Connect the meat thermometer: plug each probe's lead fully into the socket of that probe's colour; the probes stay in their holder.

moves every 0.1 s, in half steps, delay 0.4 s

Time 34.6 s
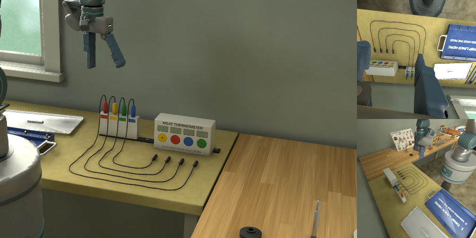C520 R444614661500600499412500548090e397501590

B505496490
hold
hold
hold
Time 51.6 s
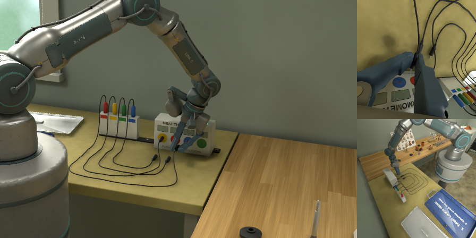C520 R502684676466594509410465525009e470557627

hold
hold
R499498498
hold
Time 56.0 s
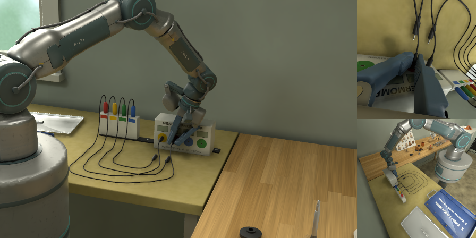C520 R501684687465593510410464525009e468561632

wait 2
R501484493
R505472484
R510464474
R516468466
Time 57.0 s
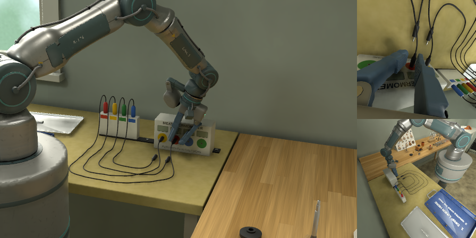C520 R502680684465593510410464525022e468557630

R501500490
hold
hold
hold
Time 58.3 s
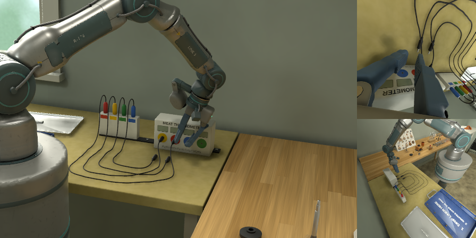C520 R507678675465593510410464525022e471555625

R497516499
R497534499
R494544497
R487544493
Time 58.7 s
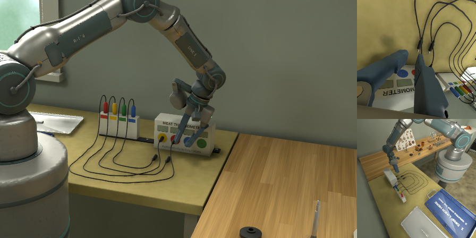C520 R507678675465593510410464525022e471555625

R468528484
R452512476499498498500
R453506478
R463514484
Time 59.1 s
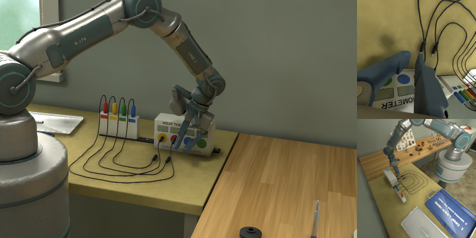C520 R506685675465593510410464525016e472559626

R479520491
R491522496
hold
R496502500
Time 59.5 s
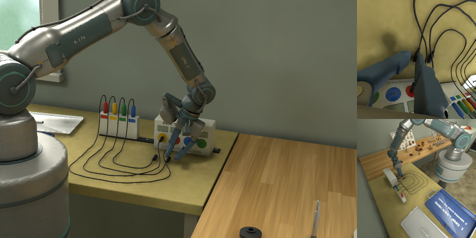C520 R498690671466593509410464525016e471557626

R496502500500500500486
hold
hold
hold
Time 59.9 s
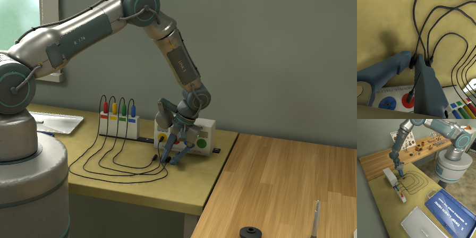C520 R496693670466593509410464525015e471558627

hold
hold
R500484500
R507468501
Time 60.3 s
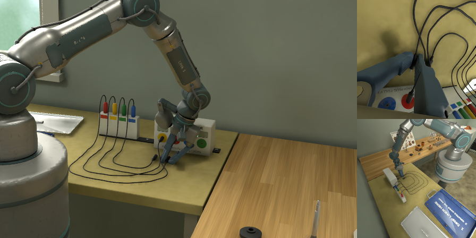C520 R496694670466594509410465525010e471558627

R526458502
R545460502
R572470506
R587482509
R580490513
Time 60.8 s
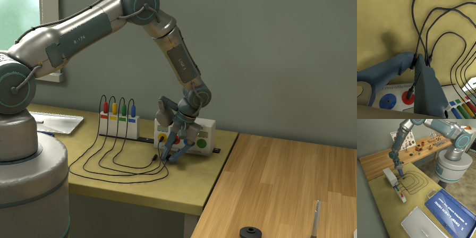C520 R497691670466593509410464525010e470556626

R562492516502502499500
R536494519
R514496517
R501496511
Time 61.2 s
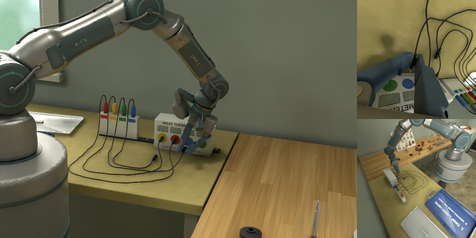C520 R512685671465593509410464525010e475561624

hold
hold
hold
hold
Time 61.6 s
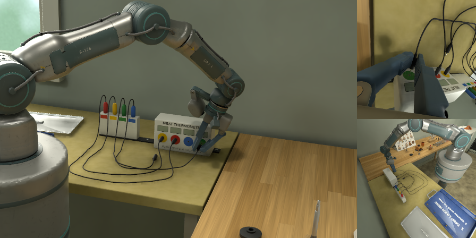C520 R522684675465593510410464525010e478569624

R497498504
R497498506
R496498509
R500496512
R500496512
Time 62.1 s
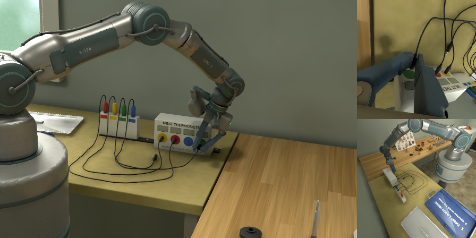C520 R522684675465593510410464525010e478569624

R499496510
R499496507
hold
hold
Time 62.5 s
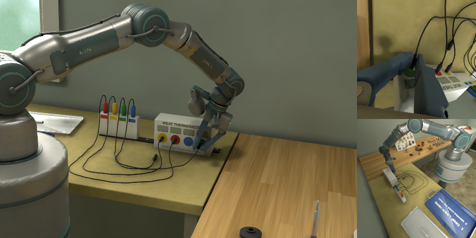C520 R522684677466593510410464525010e478571625

hold
R498496505
R500496512
R502496515
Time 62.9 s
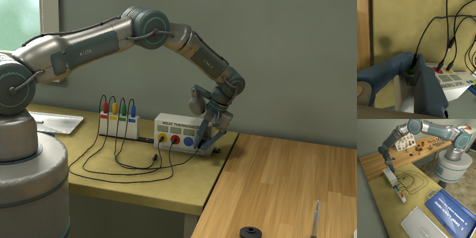C520 R522684679465593510410464525009e478572626

R502496515
R502496515
R501496513
R501496513
hold
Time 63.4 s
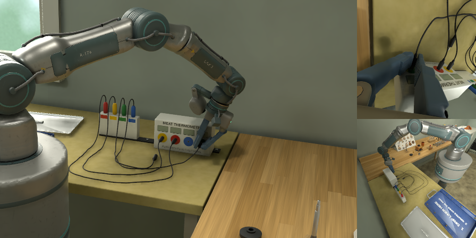C520 R523684680465593509410464525009e478574627

hold
R498496505
R497496499
R497496495
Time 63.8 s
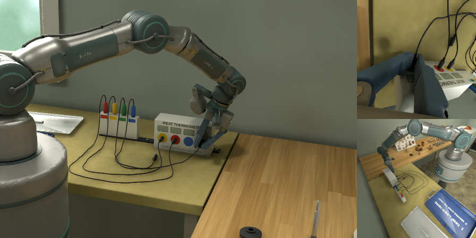C520 R523684680465593509410464526009e478576627

R496496493
hold
hold
R496496497
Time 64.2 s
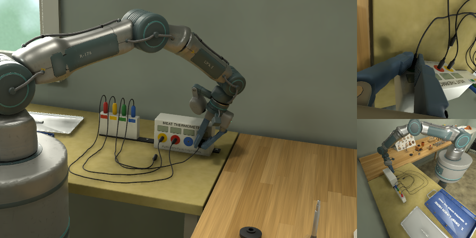C520 R523684680465593510410464525009e478575627

hold
hold
hold
R496496497500500500512
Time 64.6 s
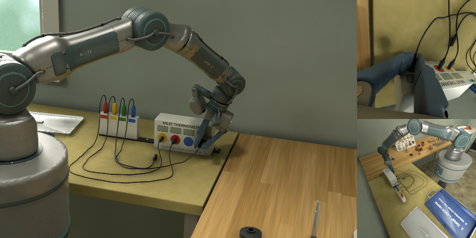C520 R523684680466593510410464525009e478573626

hold
hold
R498496497
hold
hold
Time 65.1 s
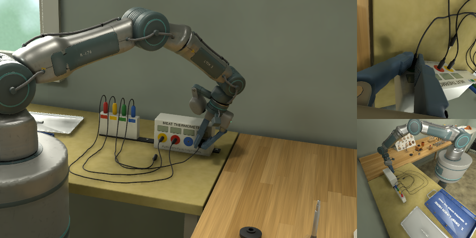C520 R523684680466593510410464525009e478574626

R501482493
R502466487500500500485
R496458489499500498500
R484466493498500497500
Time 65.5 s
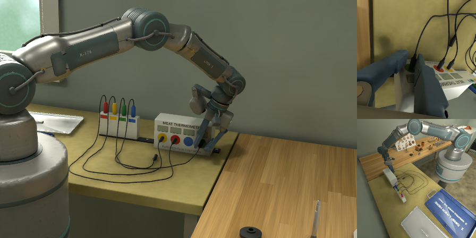C520 R523684680465593510410464525021e478574626

R469478497497500490500
R457490497496500484500
R441496496496500480500
R432502497494500476500
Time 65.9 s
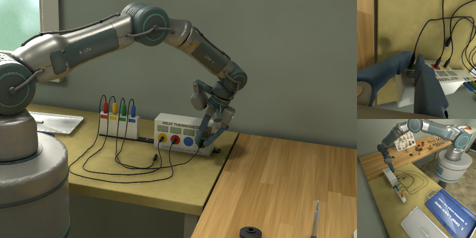C520 R523679678466593510410464525004e477569625

R428504499493500474500
R431504499494500476500
R440502499493500479500
R451502498495500482500
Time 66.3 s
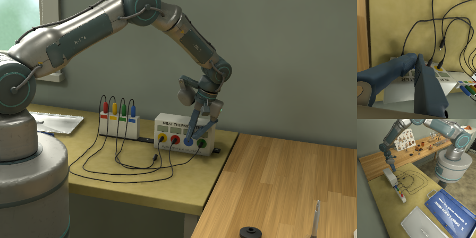C520 R515676678476597508407475526002e470555626

R467500498498500488500
R478500498499500494500
hold
hold
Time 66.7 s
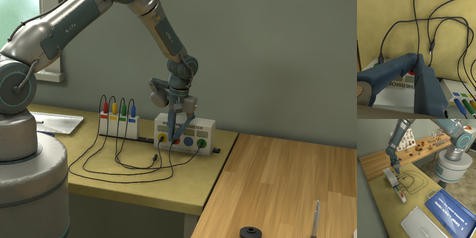C520 R500677678494600502404493527002e457543630

hold
hold
hold
R497516499499500498500
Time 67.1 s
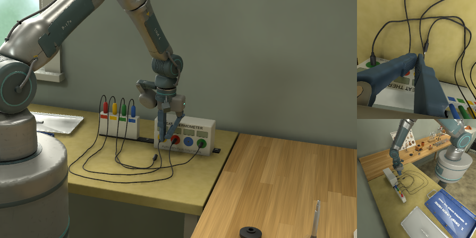C520 R495678678500600501404500527002e453540631

R497534499
R495542498500500500500
R494536497501500502500
R489522497502500508500
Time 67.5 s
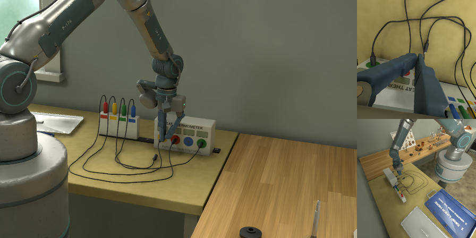C520 R496678678500600501404500527002e453540631

R485510494504500511513
R483502494504498516500
R481502490504496520500
R480502488505492522500
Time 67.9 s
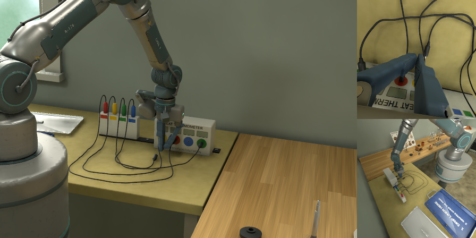C520 R494687678499600500404499527002e455546634

R482502485505488525500
R483502486506486527500
R484502488506488524500
R487506489503492517500
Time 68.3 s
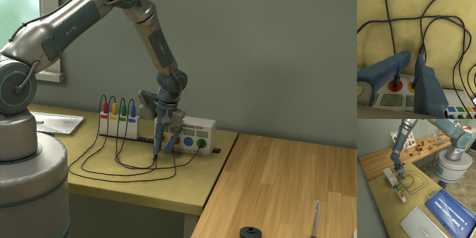C520 R491688676486599504404485525015e458548633

R488512491501494511500
R493518495
R496522497
R498520497
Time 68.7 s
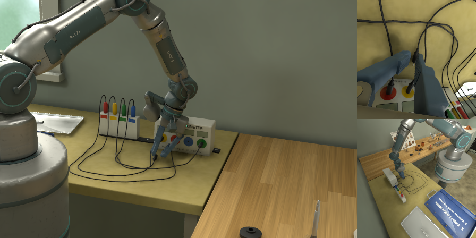C520 R488689674468595506407468515015e464552631

hold
R497502499500500500486
R497502499
hold
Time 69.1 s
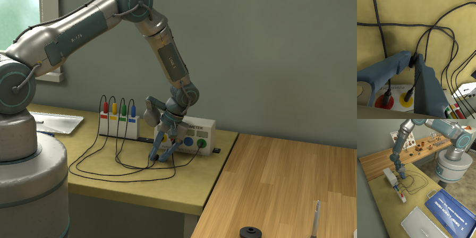C520 R487693673465593505408464513014e466556631

hold
hold
hold
R496482497
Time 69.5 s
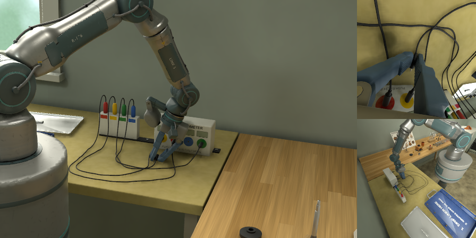C520 R487693673465593505408464513010e466556631

R497462499
R503440498
R511434499
R522446499500504500500
R535466501500506500500
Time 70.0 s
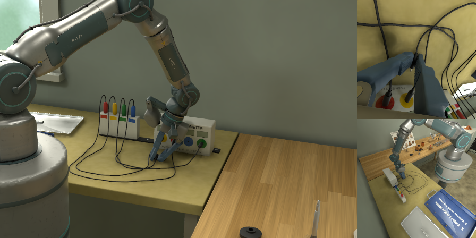C520 R487693673464593505408464513010e466555631

R557482503500510500500
R573492503498514501500
R570498502500514500500
R555504504502512499500
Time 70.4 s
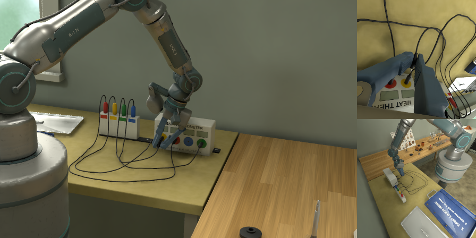C520 R490680673465594506408465514010e464548627

R535514510
R520524516
R510522522
R504512520
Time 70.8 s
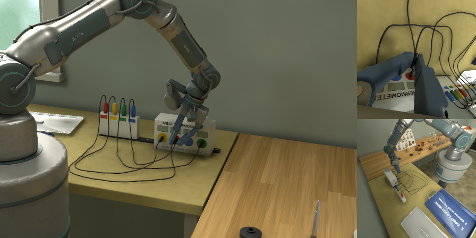C520 R504679673465593508410464523010e470553625

R500502512
hold
hold
hold
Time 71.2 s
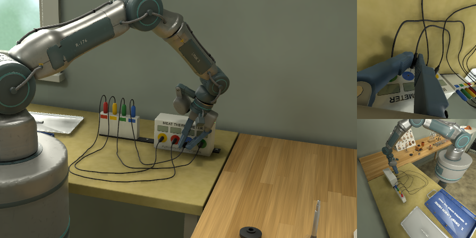C520 R510683677465593510410464525010e473561626

hold
R497498504
R499498510
R500498512
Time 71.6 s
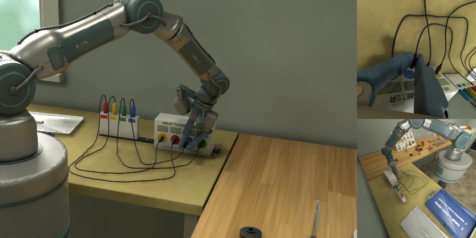C520 R510684678466593510410464525010e473562627

R501498511
R501496511500500500500
R500496512
hold
hold
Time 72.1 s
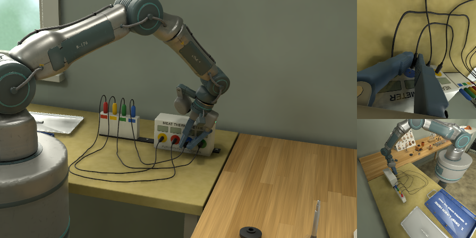C520 R511684680466593510410464525010e473564628

hold
R500498509
R502496515
R503496517
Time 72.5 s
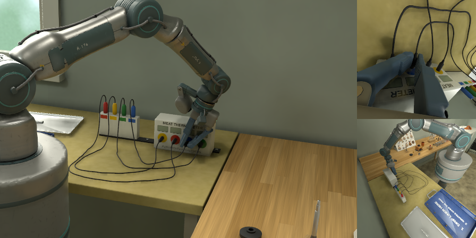C520 R511684682465593510410464525010e473566629

R503496517
R504496519
R504496520
hold
hold
